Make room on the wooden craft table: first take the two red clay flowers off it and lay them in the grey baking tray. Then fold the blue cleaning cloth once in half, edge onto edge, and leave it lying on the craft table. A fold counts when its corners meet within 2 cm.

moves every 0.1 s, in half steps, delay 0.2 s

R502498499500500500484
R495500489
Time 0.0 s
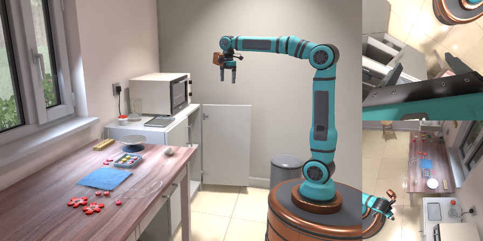C516 R570575719500600500544500410110

R482504473499500503500
R463510448
R443516426498500505500
R428520404498500505500
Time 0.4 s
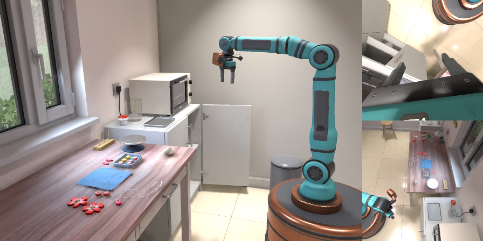C516 R568575717500600500544500410094

R415524390497500508500
R410526382495500509500
R406528377496500510500
R405528375494500511500
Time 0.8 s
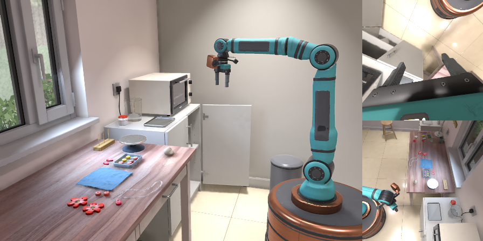C516 R557579703497600499544500410094

R405528375495500513500
R405528375495500513500
R405528375493502514500
R402528374493502514500
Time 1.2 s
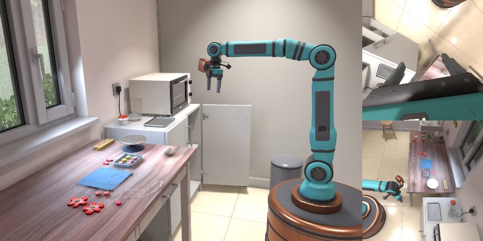C516 R542583685492600497543500410094

R400528375493502514500
R402528374493500514500
R402528374492500516500
R402528374492500516500
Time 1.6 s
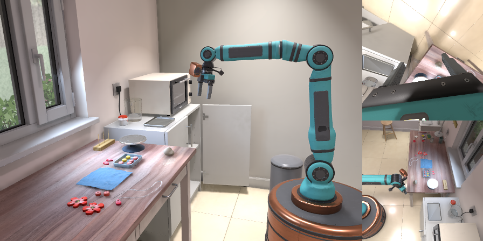C516 R527588666486599494543501410094

R403528376492500516500
R402526374492500516500
R400528375492500516500
R400528375492500516500
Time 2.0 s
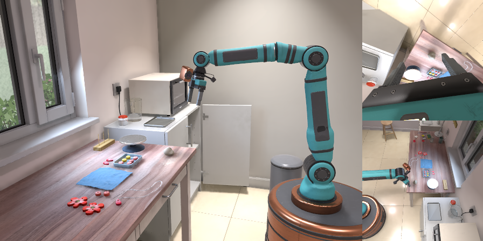C516 R512593647478597490542501409094

R400528375492500516500
R400526375492500516500
R402526374492502516500
R403526376494502516500
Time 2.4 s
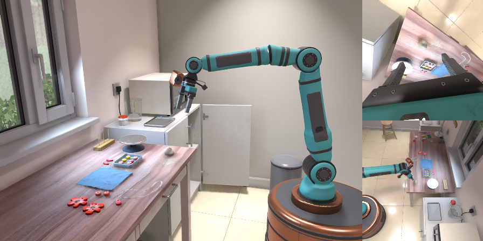C516 R497597628471595487542500409094

R403526376494502516500
R403526376494500516500
R400528375492500516500
R400526375492500516500
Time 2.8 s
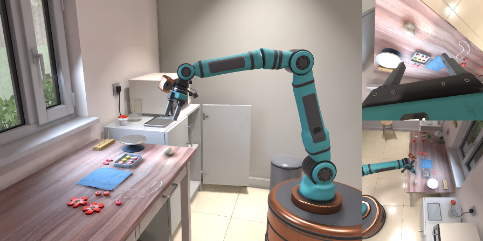C516 R482602609464592484541501409094

R400526375492500516500
R400526375492500516500
R401526376494500516500
R401526376494500516500
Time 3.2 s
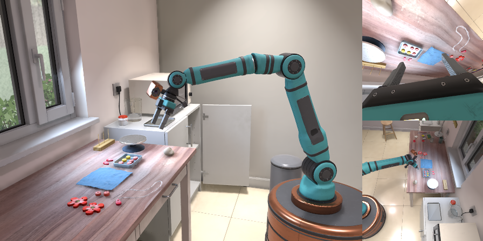C516 R466606590457588481541500409094

R403526376493500514500
R403526376493500514500
R403526376493500514500
R403526376495500513500
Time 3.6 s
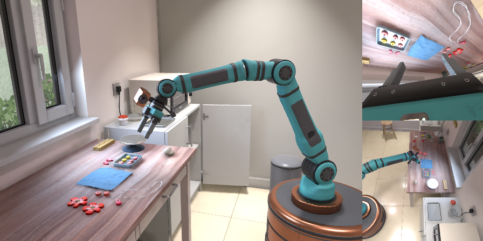C516 R451611572451584478541500409094

R403528376495500513500
R404530378495502513500
R404532378494502511500
R406536379496500510500
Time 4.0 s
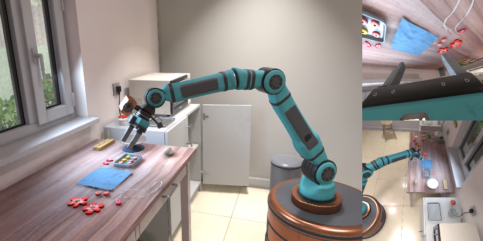C516 R436615553446581476541500409094

R407540380496500510500
R410548382
R411552383
R415556388498500505500
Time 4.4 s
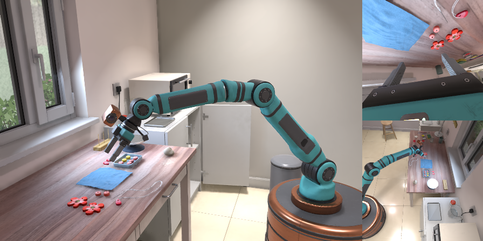C516 R421621534442577474540500409094

R420558397
R429554408
R442548422
R454540437
